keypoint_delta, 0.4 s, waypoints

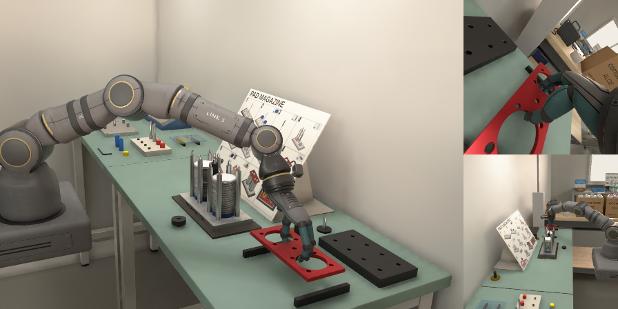R 137 436 818, 0 100 0, 46 0 -89, 49, tips 13 8 105, 20 69 105, 6 69 105. Base. Camera 1340, 1 29 96, 100 -3 0

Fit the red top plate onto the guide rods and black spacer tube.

R480405533507499488494499514t501517498i500491499m499492498
